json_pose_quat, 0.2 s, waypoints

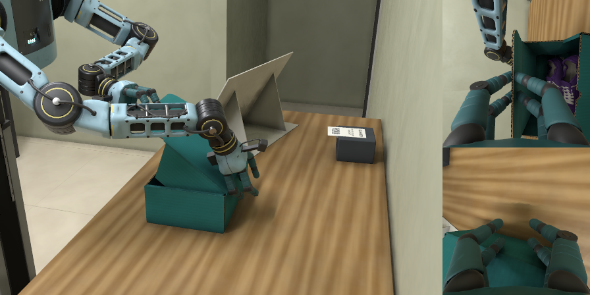R 665 -146 88, 37 35 -86, 1 -93 -37, 40, tips 19 -28 131, 19 28 131, -19 28 131, -19 -28 131. L 433 -97 241, 86 -47 -21, -22 3 -97, 0, tips 18 3 128, 19 -9 130, -19 -6 130, -19 6 129. Base. Camera 709 -1193 636, -9 91 -40, 99 11 1
{"right": {"position": [0.665, -0.146, 0.088], "rotation": [0.187, -0.965, 0.028, -0.184], "gripper": 0.040, "thumb": [0.019, -0.028, 0.131], "index": [0.019, 0.028, 0.131], "middle": [-0.019, 0.028, 0.131], "ring": [-0.019, -0.028, 0.131]}, "left": {"position": [0.433, -0.097, 0.241], "rotation": [0.297, -0.425, 0.652, -0.553], "gripper": 0.000, "thumb": [0.018, 0.003, 0.128], "index": [0.019, -0.009, 0.130], "middle": [-0.019, -0.006, 0.130], "ring": [-0.019, 0.006, 0.129]}, "base": [0.000, 0.000, 0.000]}

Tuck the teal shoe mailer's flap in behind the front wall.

{"right": {"position": [0.663, -0.145, 0.087], "rotation": [0.186, -0.965, 0.032, -0.183], "middle": [-0.019, 0.028, 0.130]}, "left": {"position": [0.441, -0.098, 0.220], "rotation": [0.314, -0.411, 0.643, -0.565], "thumb": [0.018, -0.022, 0.110], "index": [0.019, 0.034, 0.094], "middle": [-0.019, 0.034, 0.093], "ring": [-0.019, -0.033, 0.094]}}
